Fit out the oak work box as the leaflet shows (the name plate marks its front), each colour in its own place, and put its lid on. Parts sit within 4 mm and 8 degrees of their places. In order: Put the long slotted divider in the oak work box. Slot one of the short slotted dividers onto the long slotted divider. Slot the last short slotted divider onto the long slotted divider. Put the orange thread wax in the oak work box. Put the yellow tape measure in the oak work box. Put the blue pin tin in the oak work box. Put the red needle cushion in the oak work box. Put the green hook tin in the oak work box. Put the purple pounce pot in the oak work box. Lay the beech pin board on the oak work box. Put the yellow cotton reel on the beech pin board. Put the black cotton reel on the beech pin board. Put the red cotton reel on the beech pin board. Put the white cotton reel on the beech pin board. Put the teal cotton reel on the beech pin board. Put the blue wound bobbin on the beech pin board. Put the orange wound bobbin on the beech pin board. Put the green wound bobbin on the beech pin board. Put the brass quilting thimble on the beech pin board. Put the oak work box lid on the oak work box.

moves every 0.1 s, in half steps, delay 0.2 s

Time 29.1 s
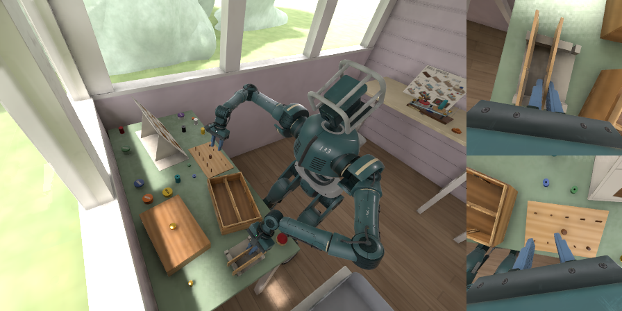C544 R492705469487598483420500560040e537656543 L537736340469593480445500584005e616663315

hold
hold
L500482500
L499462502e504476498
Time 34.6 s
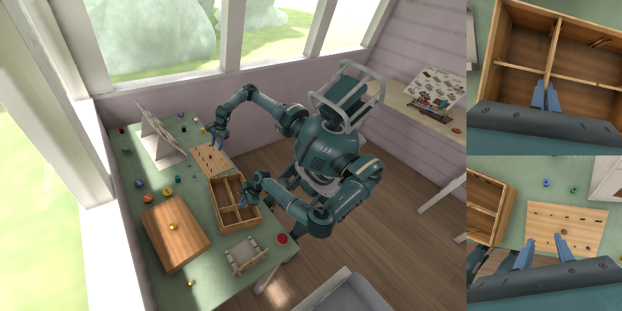C544 R492705469487598483420500560040e537656543 L527733392465593488470501595004e586661337

L500512500
L500510500
L500508500
L500506500
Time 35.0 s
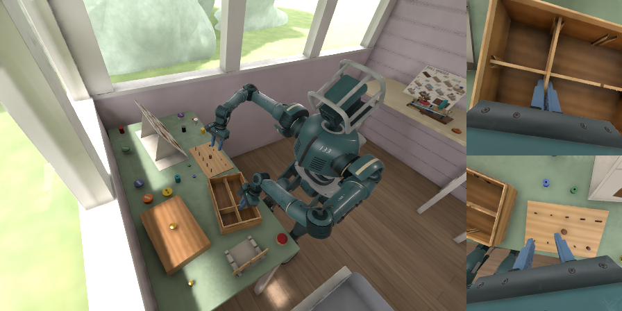C544 R492705469487598483420500560040e537656543 L527735392465593488470501595004e586663338

hold
hold
L500500500
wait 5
L500500500500500500511
hold
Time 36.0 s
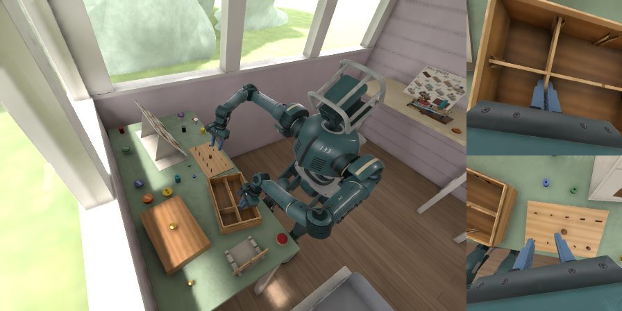C544 R492705469487598483420500560040e537656543 L527736392465593488470501595004e586663338

hold
hold
L500490500
L500470500
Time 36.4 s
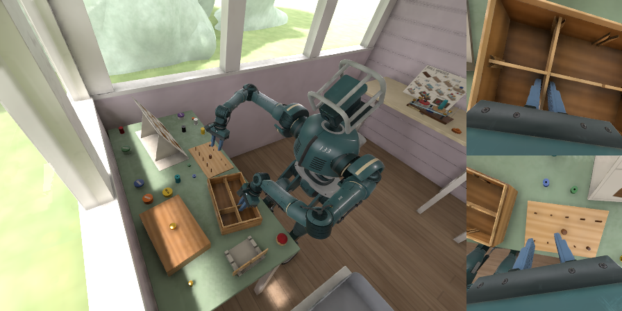C544 R492705469487598483420500560040e537656543 L527736392465593488470501595015e586663338

L500452500
L500442500
L502444492501498498529
L505458480501496498500
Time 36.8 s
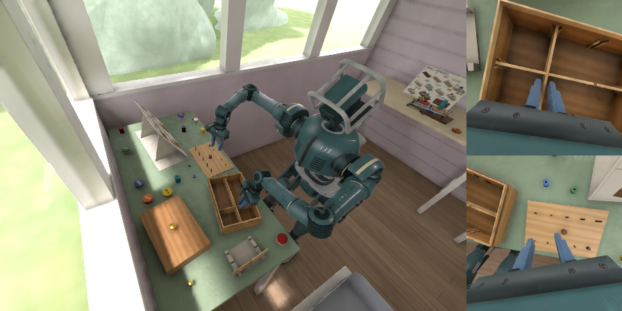C544 R492705469487598483420500560040e537656543 L527730392465593488470501595015e586660337

L510472455502492501500
L517482427502490501500
L522488406500488500500
L525492399500488500500e566490446
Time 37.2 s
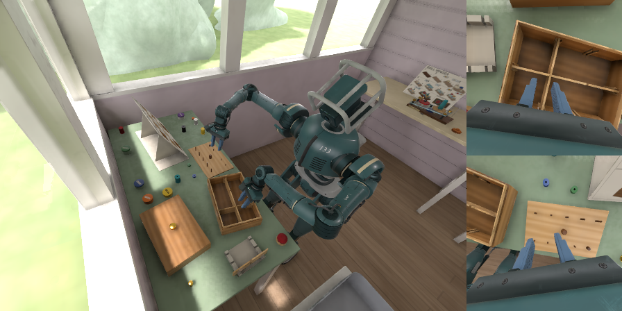C544 R492705469487598483420500560040e538656543 L529719384465593487465500594039e593655330

L523496398500488500500e568488452
L523496398499488502500
L525496399500488500500
L526496397498486499500
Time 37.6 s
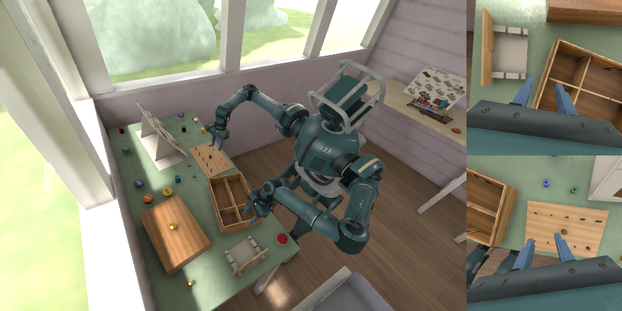C544 R492705469487598483420500560040e538656543 L534718365466593485458500591044e604653321

L523496402498488499500
L519498412500490500500
L514498432500492500500
L511498453500494500500
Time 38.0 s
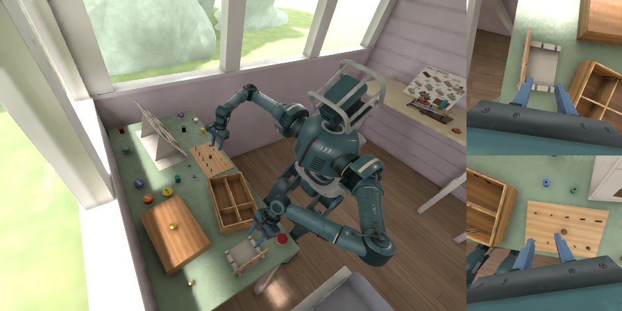C544 R492705469487598483420500560040e538656543 L540717340468593481449500586044e623654312

L506498474499496502500e516494496
hold
hold
hold
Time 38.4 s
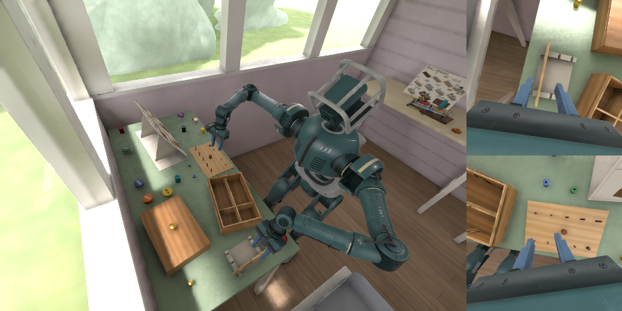C544 R492705469487598483420500560040e538656543 L542717331468593480446499584044e627654311

L500500500
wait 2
L500520500500500500476
L502542501
L503556499
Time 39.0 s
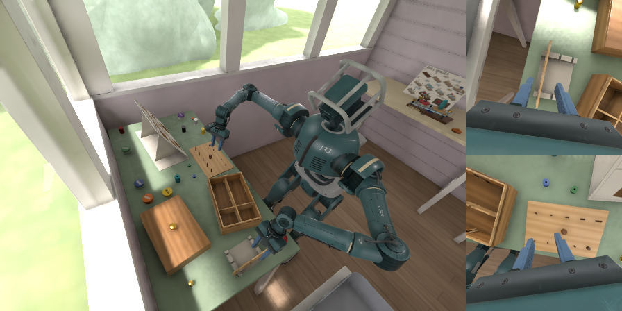C544 R492705469487598483420500560040e537656543 L542717331468593480446500584044e627654311

L501558498
L500554500
L502546501
L502536501
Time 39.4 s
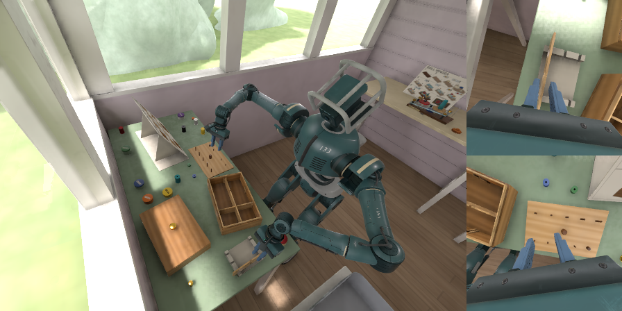C544 R492705469487598483420500560040e537656543 L542728331468593480446500584020e626659311

L500528500
L500516500
hold
hold
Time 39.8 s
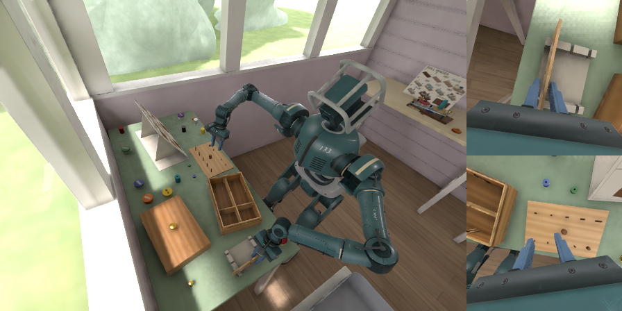C544 R492705469487598483420500560040e538656543 L542736331468593480446500584020e625663312

L500500500499500497480
hold
L499500502500500500500
L500500500
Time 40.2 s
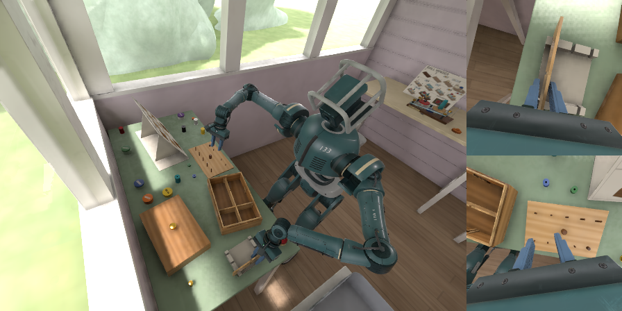C544 R492705469487598483420500560040e538656543 L542737331469593480446500584015e624663312

hold
hold
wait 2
L500478500e504484498
L499454502e504472498
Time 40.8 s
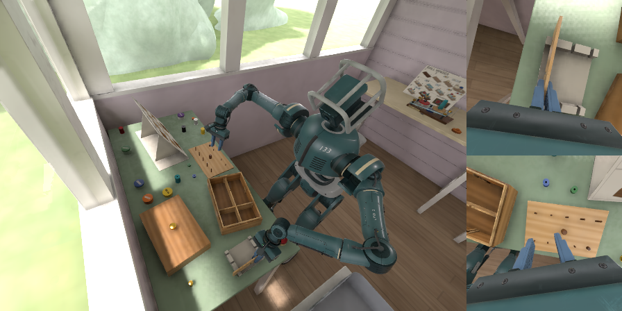C544 R492705469487598483420500560040e538656543 L542737331469593480446500584004e624663312

L497430512500504500500
L494416526500508500500
L486424552500510500500
L480446578500510500500
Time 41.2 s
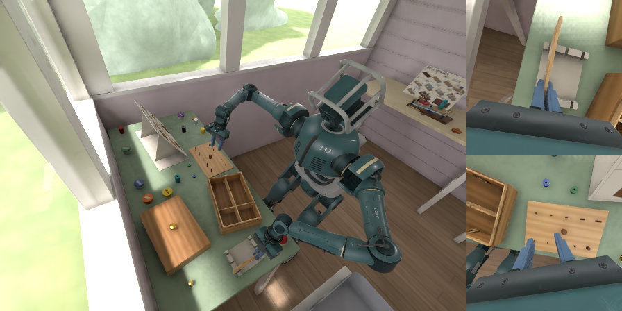C544 R492705469487598483420500560040e537656543 L542725333468593480447500585004e625656311

L475472594500508500500e435478527
L473488602501508498500
L473496605501508498500
L473500605500508500500
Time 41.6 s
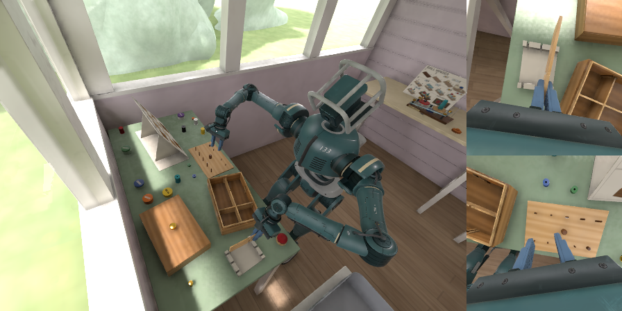C544 R492705469487598483420500560040e537656543 L538715348467593482453500588004e616652315

L473502605500508500500
L472500604502508501500
L473500602502508501500
L474500603500508500500e436494567
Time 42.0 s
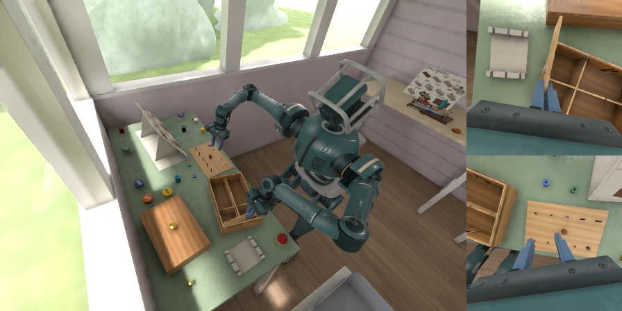C544 R492705469487598483420500560040e537656543 L532715371467593484458501591004e599652325

L473500605500510500500
L473500605500508500500
L477500595502506501500
L480500581502506501500
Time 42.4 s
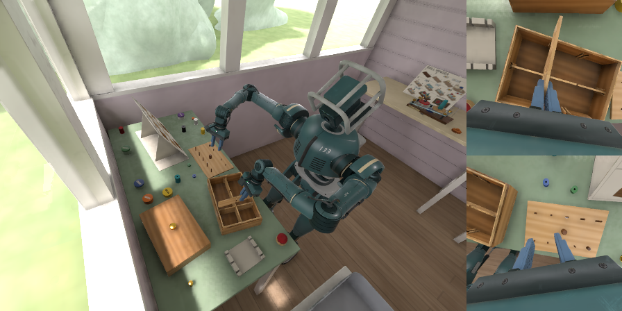C544 R492705469487598483420500560040e537656543 L526715394466593487464500593004e585652340

L485500558500506500500
L490500536499504502500
L494500518
hold
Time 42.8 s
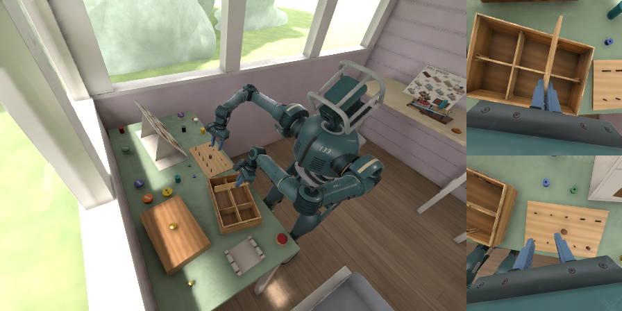C544 R492705469487598483420500560040e537656543 L521715413465593488469501595004e576653355

hold
hold
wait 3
L500514500
L499528502
